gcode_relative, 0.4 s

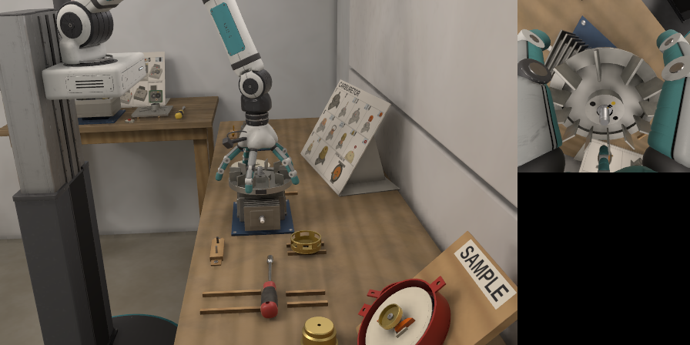R 518 -156 952, 0 0 -100, 24 97 0, 158, tips 0 -108 134, 103 -33 135, 63 87 135, -64 88 135, -103 -33 135. Base. Camera 544 -1494 1446, -2 94 -34, 100 1 -4

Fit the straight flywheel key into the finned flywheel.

G91 G1 X0.0 Y-0.2 Z18.0
M100 (thumb) 0.0 9.1 7.0
M100 (index) -10.4 3.3 6.9
M100 (middle) -6.2 -8.5 7.5
M100 (ring) 5.1 -7.0 6.4
M100 (little) 10.6 3.3 7.5
